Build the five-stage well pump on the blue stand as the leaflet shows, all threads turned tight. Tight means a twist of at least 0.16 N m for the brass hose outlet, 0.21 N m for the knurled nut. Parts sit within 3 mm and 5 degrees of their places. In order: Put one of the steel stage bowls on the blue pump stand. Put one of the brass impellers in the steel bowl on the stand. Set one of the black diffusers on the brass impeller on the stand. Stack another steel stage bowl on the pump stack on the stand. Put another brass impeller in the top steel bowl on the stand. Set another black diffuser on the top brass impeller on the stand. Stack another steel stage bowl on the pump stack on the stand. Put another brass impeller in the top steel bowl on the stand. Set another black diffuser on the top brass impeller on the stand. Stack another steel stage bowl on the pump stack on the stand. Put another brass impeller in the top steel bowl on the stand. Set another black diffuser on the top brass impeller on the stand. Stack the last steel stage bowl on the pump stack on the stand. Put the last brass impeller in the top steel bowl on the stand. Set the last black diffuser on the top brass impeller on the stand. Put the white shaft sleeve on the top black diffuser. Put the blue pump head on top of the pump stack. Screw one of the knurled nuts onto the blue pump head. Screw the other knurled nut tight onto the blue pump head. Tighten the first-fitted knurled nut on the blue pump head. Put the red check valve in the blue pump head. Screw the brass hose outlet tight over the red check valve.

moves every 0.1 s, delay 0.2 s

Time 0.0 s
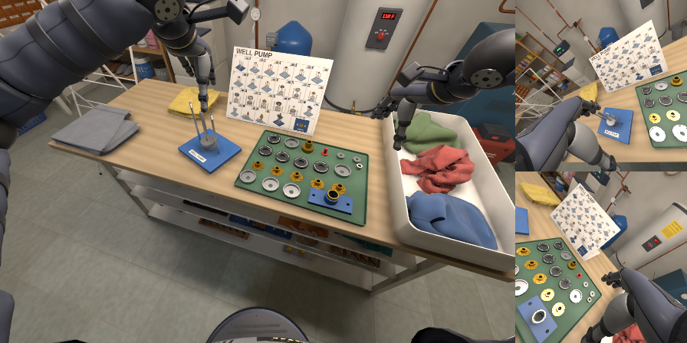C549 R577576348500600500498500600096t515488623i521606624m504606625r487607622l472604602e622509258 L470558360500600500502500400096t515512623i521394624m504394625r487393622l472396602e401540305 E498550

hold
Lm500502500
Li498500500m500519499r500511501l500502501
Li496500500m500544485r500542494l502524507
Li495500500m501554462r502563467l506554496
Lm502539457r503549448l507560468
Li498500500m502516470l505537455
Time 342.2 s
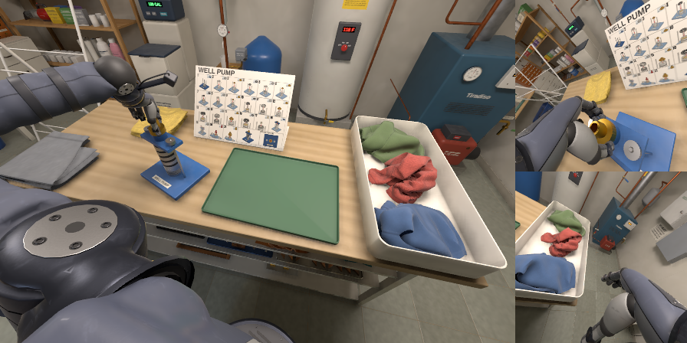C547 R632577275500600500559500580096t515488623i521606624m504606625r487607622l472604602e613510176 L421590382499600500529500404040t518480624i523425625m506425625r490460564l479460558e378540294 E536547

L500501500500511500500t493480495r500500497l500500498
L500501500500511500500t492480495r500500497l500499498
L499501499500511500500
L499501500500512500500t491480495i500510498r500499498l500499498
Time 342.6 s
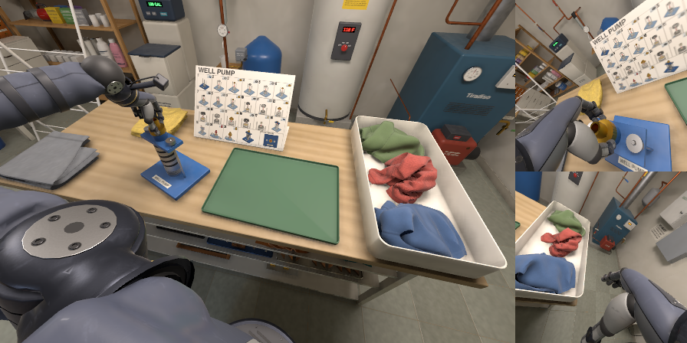C547 R632577275500600500559500580096t515488623i521606624m504606625r487607622l472604602e613510176 L421590382500600500510500401037t521479624i523427625m505427625r490460560l479460555e377539291 E536547

L500500501500497500500t489481495r500499498l500499498
L499501500
hold
L498501500t490480495i499507499m501508498r499499499l500499499
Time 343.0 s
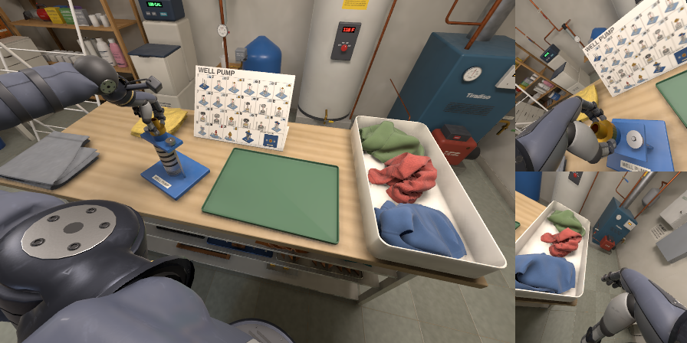C547 R632577275500600500559500580096t515488623i521606624m504606625r487607622l472604602e613510177 L421589382500600501503501400036t521479624i524428625m505428624r490459558l478459552e377539290 E536547

hold
L497502500499499500500t494489498i499504499m501505499
L495503500498496499500t500499500i500501500m500501500r501501501l500501501
L495504500498491499500t500501500i500499500m500499500
L495504499498484500500t500502500i500498500m499497501
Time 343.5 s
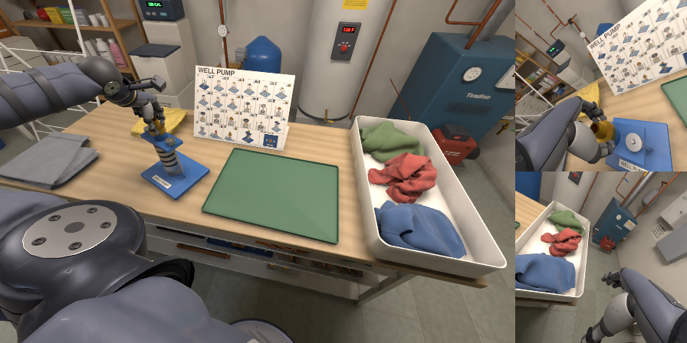C547 R632577275500600500559500580096t515488623i521606624m504606625r487607622l472604602e613510176 L421589382500600501507501400037t519479625i524429625m505427624r490458556l478458551e377539290 E536547

L496503499499482500500t499503500i500496500m499496500
L497502500499486500500t498507500i499494500m500493500r500500502l501500501
L499500500500491500500t496507500i499493500m501494500r500502503l500500503
L500499500500496500500t496505500m501497501r499501505l501502505
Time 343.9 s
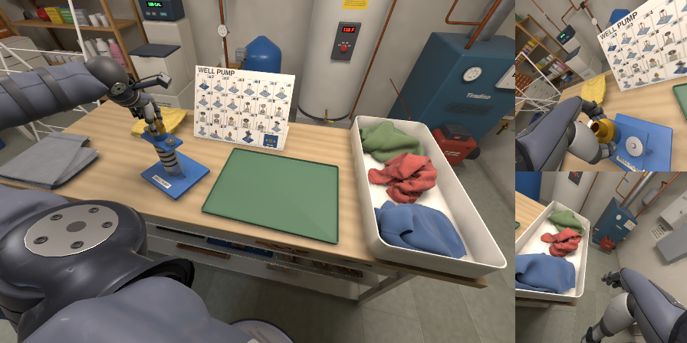C547 R632577275500600500559500580096t515488623i521606624m504606625r487607622l472604602e613510176 L420590381500600500526500403044t520483625i525424625m505424625r491459557l478459552e378539293 E536547

Lt497501500i500498500l500501503
hold
Lr500500502l500500502
L501500500t499494500i500505500m501505500r500499504l501501503
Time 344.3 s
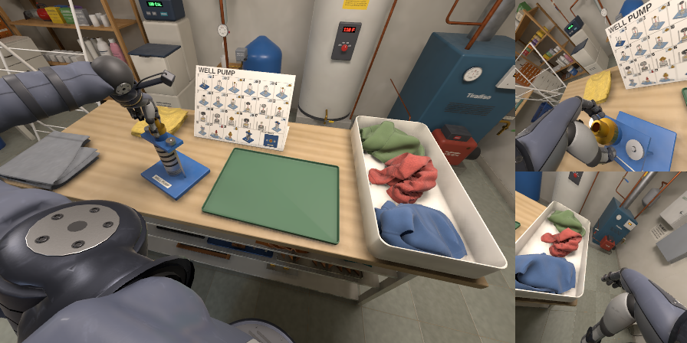C547 R632577275500600500559500580096t515488623i521606624m504606625r487607622l472604602e613510176 L420590381501600499533499406056t516489625i524418625m506418625r490461562l479460556e378539294 E536547

L502500500500501500500
L503500500i500505500m500506500
L502500500500502500500t500496500i500505500m500506500
L501500500500503500500t500496500i500505500m500502500
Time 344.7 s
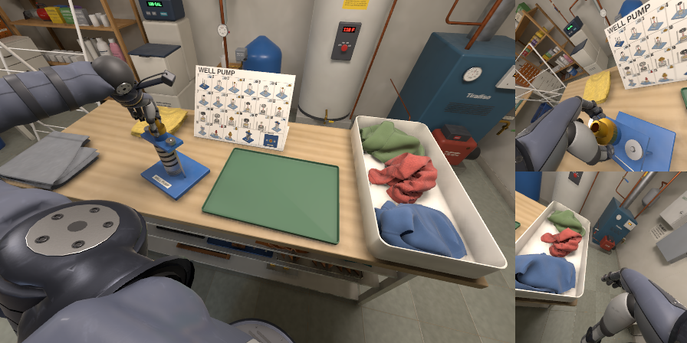C547 R632577275500600500559500580096t515488623i521606624m504606625r487607622l472604602e613510176 L421590381500600499532499405046t515484625i524422625m507423626r490460566l479461559e379539294 E536547

L500500500500503500500t500499499i500501500
L500500499500504500500t501490498i499503499m500505498r500500499l500500499
L500500499500505500500t502480496i499508499m500510497r500500497l500500497
L500499500500507500500t502474494i499512498m500514496
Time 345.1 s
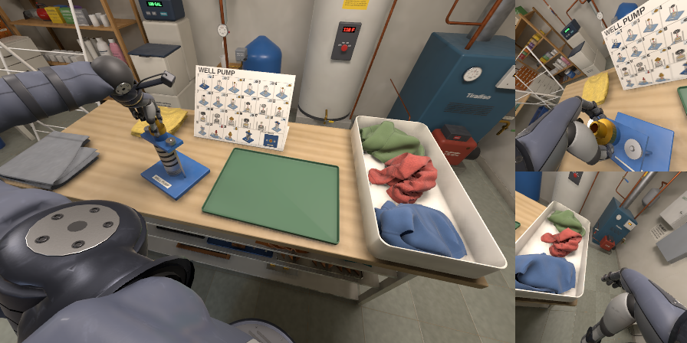C547 R632577275500600500559500580096t515488623i521606624m504606625r487607622l472604602e613510176 L421590382500600499529499404044t515483625i524425626m506425626r490460566l479461559e379539294 E536547

L500499500500510500500t501475494i499512498r500500497l501500497
L500500500500512500500t500474493i499514497m500515495r500500497
L501500500500514500500r500500497l501499498
L502500500500513500500t497474493m500513496r500500497l500500498e498503495
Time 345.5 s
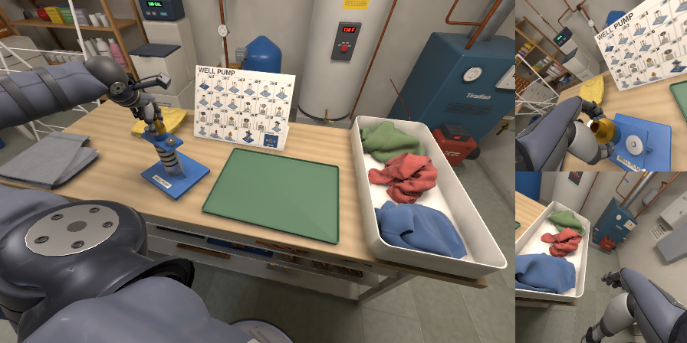C547 R632577275500600500559500580096t515488623i521606624m504606625r487607622l472604602e613510176 L421590382500600499519499402040t517481624i524425625m506426625r490460563l479461556e378538292 E536547

L501500500500498500500
Lt492475493r500499497l500500498
hold
hold
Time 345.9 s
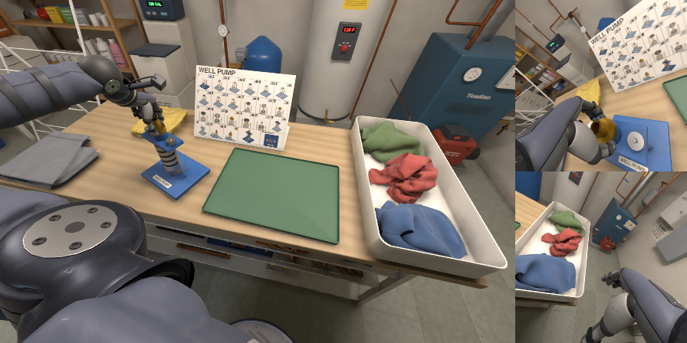C547 R632577275500600500559500580096t515488623i521606624m504606625r487607622l472604602e613510176 L421590382500600498512498401039t520481624i524425625m506427625r490460559l479461554e378539291 E536547

Lt494474493r500499498l500499499
Lt496480495i499511498m500510497r500499499
L501499499501499500500t498492499i500504500m500504499
L502499499502495500500t500501500i500499500m500499500r500501501l500501501
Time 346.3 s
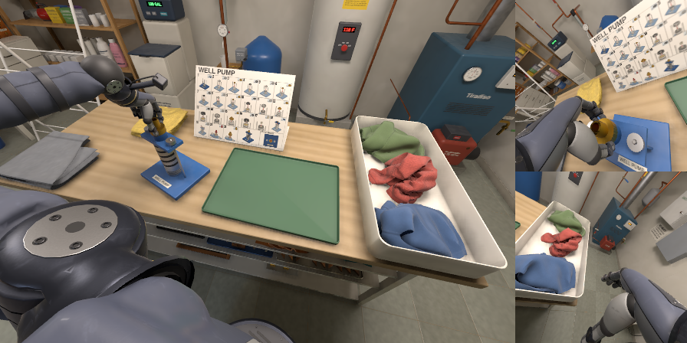C547 R632577275500600500559500580096t515488623i521606624m504606625r487607622l472604602e613510176 L421590382500600498513498401040t519481624i524425625m506427625r490458557l479460552e378539291 E536547

L502499499502488500500t500502500i500498500m500498500
L502499500501482500500t500503500i500497500m500497500
L501500500500483501500t501504500i500496500m500497500
L500500500500489501500t499505500i500495500m500494499r500500503l501500502
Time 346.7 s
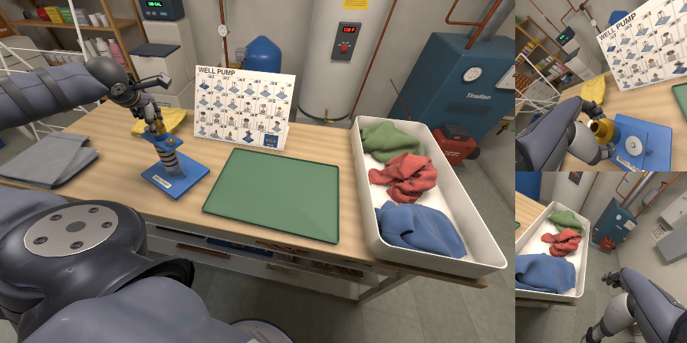C547 R632577275500600500559500580096t515488623i521606624m504606625r487607622l472604602e613510176 L421590381500600500522500402044t518483624i524423626m506424626r491459558l478460552e378539292 E536547

L500500500500495500500t498504500i500497500r500500504l501502503
Lt497502500m500497500r500501504l500500505
Lr500502503l500500503
Lr500500502l500500502
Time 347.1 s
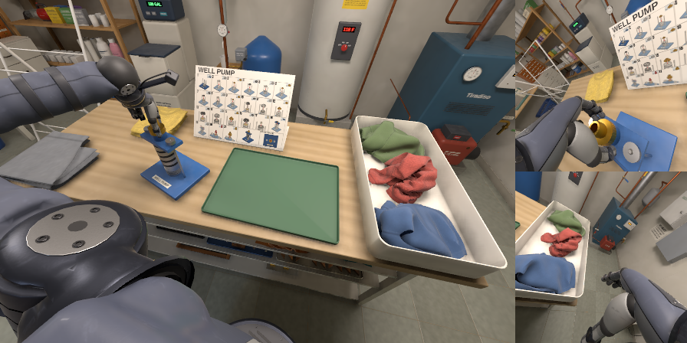C547 R632577275500600500559500580096t515488623i521606624m504606625r487607622l472604602e613510176 L421590381500600500539500408055t517488624i524418626m506418625r491460561l479462555e379539295 E536547

Lt499496500i500503500m501503500r499499503l500500502
Lt499495500i500505500m501505500
L500500500500501500500t500495500i500505500m500505500
L500500500500502500500t500496500i500505500m500506500r500500501
L500500500500502500500t500496500i500506500m500506500
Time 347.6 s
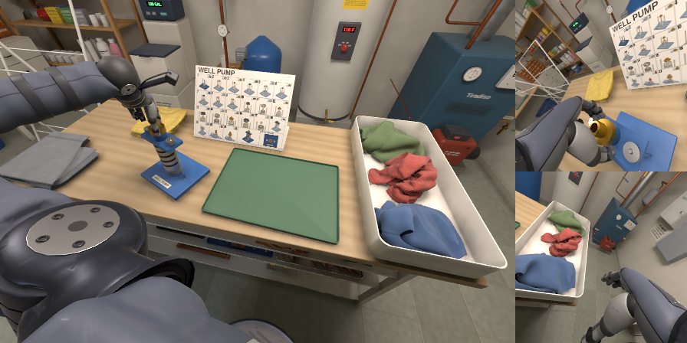C547 R632577275500600500559500580096t515488623i521606624m504606625r487607622l472604602e613510176 L421590381500600500538500408050t515486624i524421626m507420626r490460565l478461559e379539296 E536547

L500499500500502500500t500496500i500501500m500501500
L500499499500503500500t500493499i500504499m500504499
L500500499500505500500t501483497i499509498m500508497r500500497l501499498
L500500499500507500500t501475494i498514497m499513496
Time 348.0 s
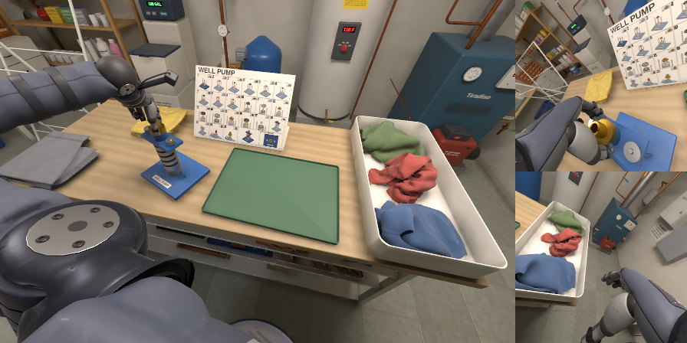C547 R632577275500600500559500580096t515488623i521606624m504606625r487607622l472604602e613510176 L421590382500600500536500407043t515483625i524425626m506424626r490460566l478461559e379539295 E536547

L500500499500509500500r500500497l501499497
L500500500500511500500t500475494i499515497m500515496r500500497
L500500500500512500500i499515497l500500498
L501500500500513500500t497475493m501513496r500500497l500500498
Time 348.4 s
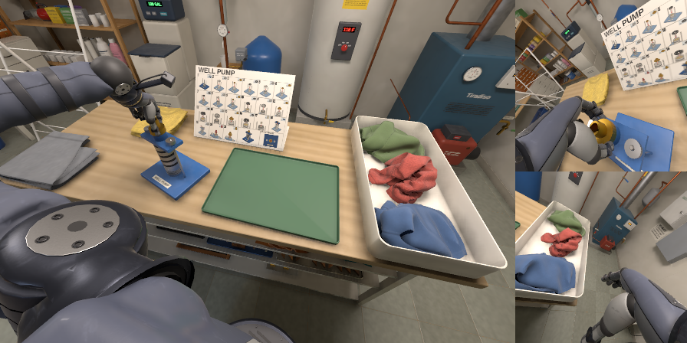C547 R632577275500600500559500580096t515488623i521606624m504606625r487607622l472604602e613510176 L421590381500600500528500404040t517480624i523426625m506425625r490460563l479460557e378539293 E536547

L501501499500514500500
L501501499501514500500t493476493r500499497l500499498
L501501499500511500500
L501501499500508500500t491476493r500499498l500499498
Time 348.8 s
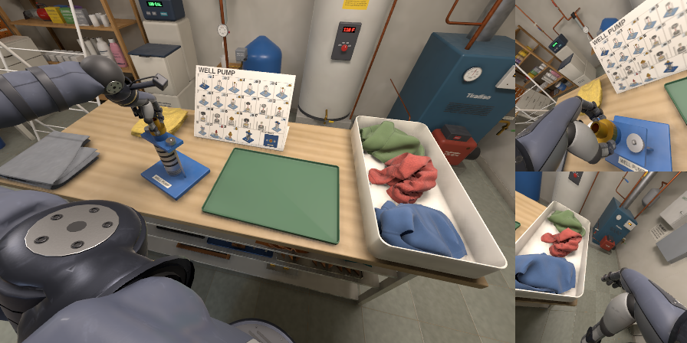C547 R632577275500600500559500580096t515488623i521606624m504606625r487607622l472604602e613510176 L421589382500600500509500400038t521479624i523426625m505427625r490460560l479460554e378538290 E536547

L501502500499506500500
L500502499499506500500t489476493r500499498l500499498
L500500500500500500500
Lt487476493i500512498r500499499
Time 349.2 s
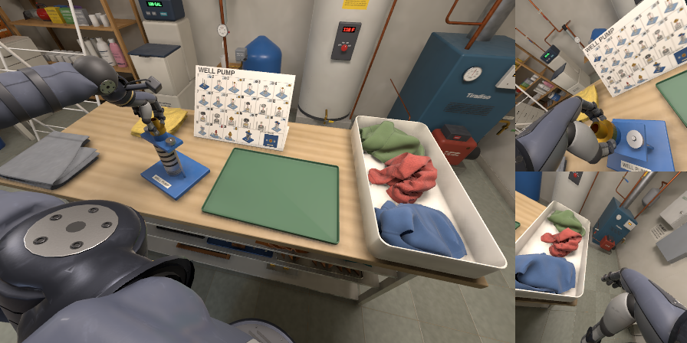C547 R632577275500600500559500580096t515488623i521606624m504606625r487607622l472604602e613510176 L421589382500600501498501400036t522479624i523428625m505428624r490459557l478459552e377538289 E536547

hold
hold
hold
Lt494478494i499508498m501509498r499499500
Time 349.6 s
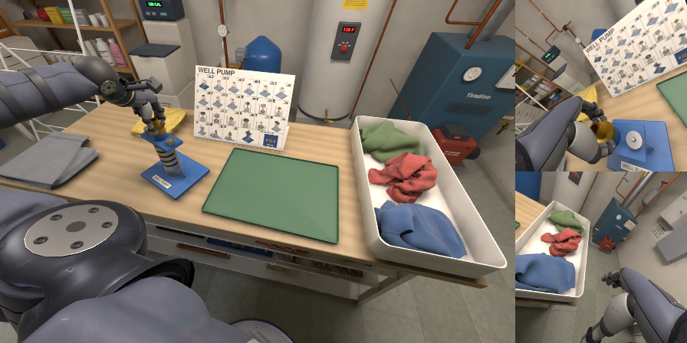C547 R632577275500600500559500580096t515488623i521606624m504606625r487607622l472604602e613510176 L422589382499600502499502400036t519480624i524429625m505428624r490458556l478458551e377537289 E536547

Lt494490498i499504499m501504499r500499500
Lt500501500i500499500m500499500r500501500
Lt499502500i500498500m500498500r500501500
Lt499503500i500497500m500498500
Lt499503500i500497500m500497500
Lt497509500i500490500m500490501r500501502l500501501
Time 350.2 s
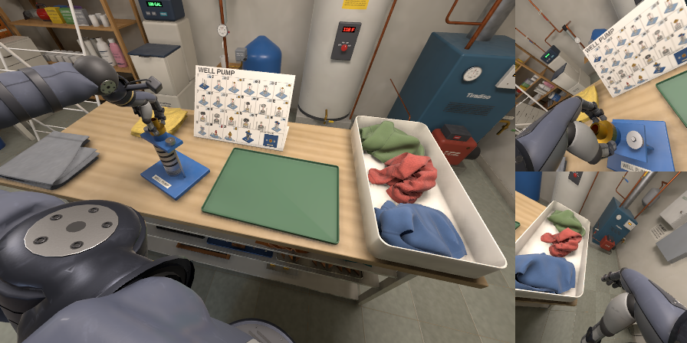C547 R632577275500600500559500580096t515488623i521606624m504606625r487607622l472604602e613510176 L421589382499600502498502400040t521482625i524428626m506426624r490458556l478458551e377537289 E536547

Lt496510500i500488500m500489501r500501506l501502505
Lt496507500i500491500m500493501r500501505l500502504
Ll501502504
Lt499500500m501500500r500500502l501502503
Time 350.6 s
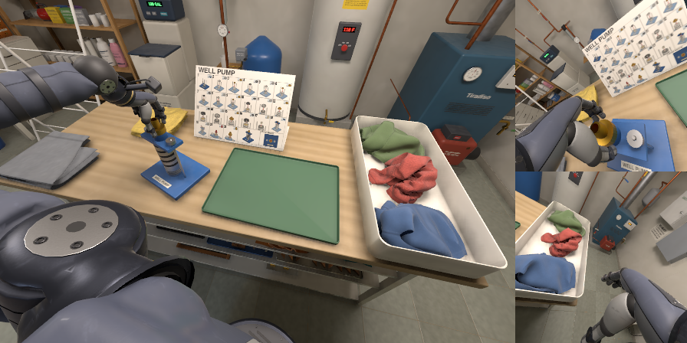C547 R632577275500600500559500580096t515488623i521606624m504606625r487607622l472604602e613510176 L421589382499600501498501400058t518490625i524418626m506417625r490459558l478459552e377537289 E536547

L500499500r500500502l501501503
Li499500500r500500502
L500492500t499500500r500500502
L500482500r500500502l500500501
L501472498r500500502
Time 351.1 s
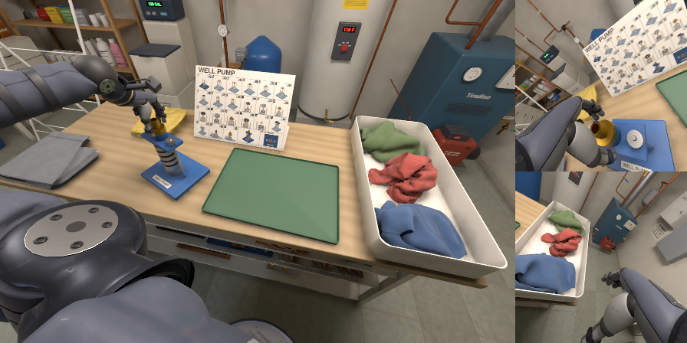C547 R632577275500600500559500580096t515488623i521606624m504606625r487607622l472604602e613510176 L421589382499600501498501400063t516492625i524414626m507415626r490460564l479462558e377537289 E536547

L502466496l500499501
L506466485
L512471472
L515476464
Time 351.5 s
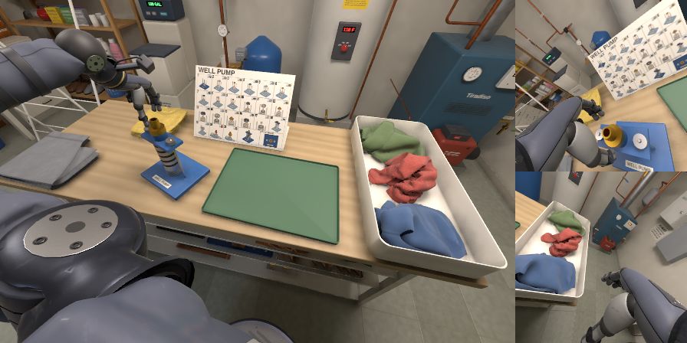C547 R632577275500600500559500580096t515488623i521606624m504606625r487607622l472604602e613510176 L422577380500600501498501400063t515492625i523414626m507415626r490460566l479461559e377537288 E536547

L516478463e497498483
L515482467e497501486
L513485472
L510489478
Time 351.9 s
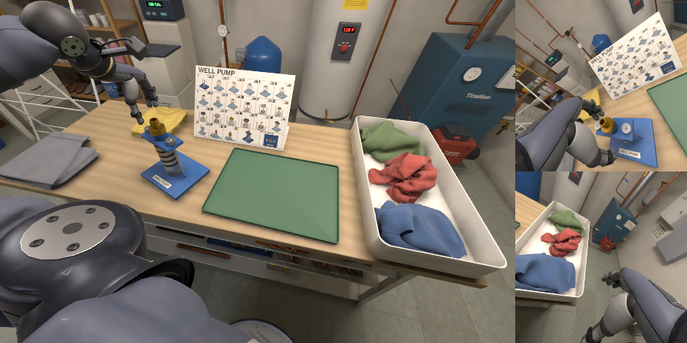C547 R632577275500600500559500580096t515488623i521606624m504606625r487607622l472604602e613510177 L428566366499600502498502400063t515492625i523414626m507415626r490460566l479461559e376535282 E536547

L507491484
L504494490
hold
hold
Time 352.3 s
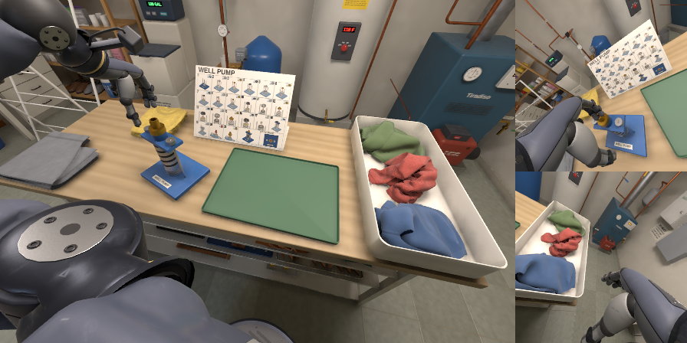C547 R632577275500600500559500580096t515488623i521606624m504606625r487607622l472604602e613510176 L432561357499600502498502400063t515492625i523414626m507415626r490460566l479461559e375535277 E536547

hold
hold
hold
hold
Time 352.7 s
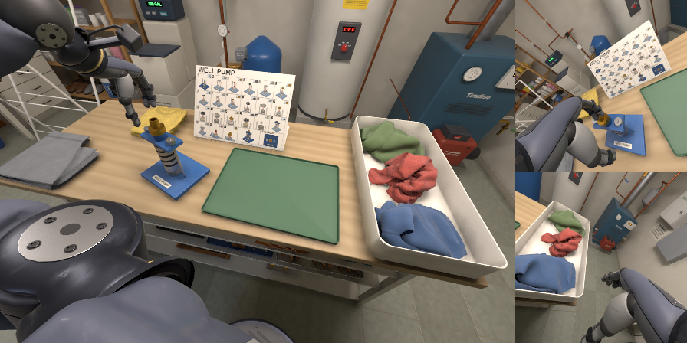C547 R632577275500600500559500580096t515488623i521606624m504606625r487607622l472604602e613510176 L432561356499600501498501400063t515492625i523414626m507415626r490460566l479461559e375535277 E536547

hold
hold
hold
hold
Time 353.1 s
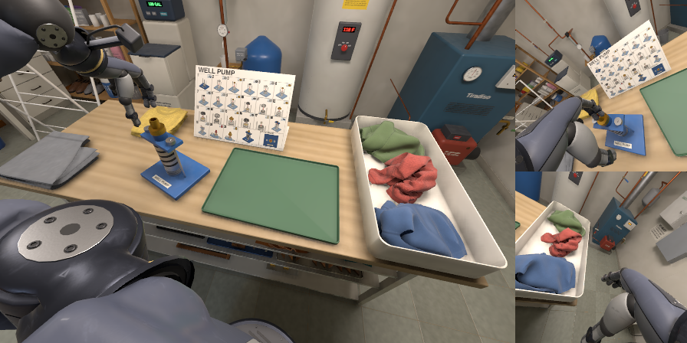C547 R632577275500600500559500580096t515488623i521606624m504606625r487607622l472604602e613510176 L432561356499600501498501400063t515492625i523414626m507415626r490460566l479461559e375535277 E536547

hold
hold
hold
hold
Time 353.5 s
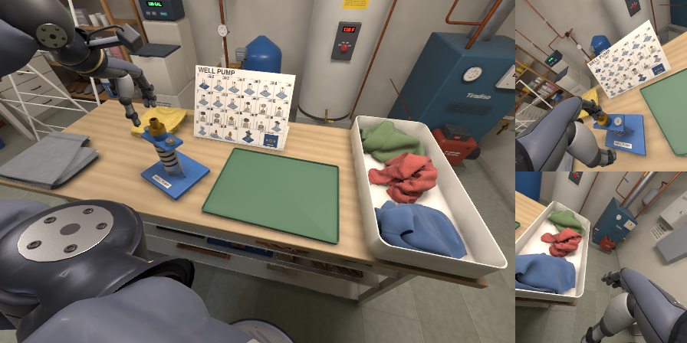C547 R632577275500600500559500580096t515488623i521606624m504606625r487607622l472604602e613510176 L432561356499600501498501400063t515492625i523414626m507415626r490460566l479461559e375535277 E536547

done
